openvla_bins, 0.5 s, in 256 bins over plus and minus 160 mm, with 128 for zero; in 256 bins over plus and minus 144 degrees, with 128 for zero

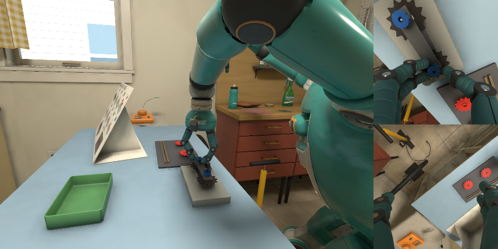R 168 -253 869, -3 97 26, -42 22 -88, 126, tips 0 -75 146, 12 74 147, -12 74 147. L 36 98 577, -3 96 26, -94 -12 33, 20, tips 0 19 145, 12 -18 146, -12 -18 146. Base. Camera 318, 3 -97 -26

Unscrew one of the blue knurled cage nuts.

128 128 128 128 128 128 255 128 128 128 128 128 128 128 128 128 130 128 129 126 183 143 41 128 129 128 128 128 128 128 128 128 128 128 128
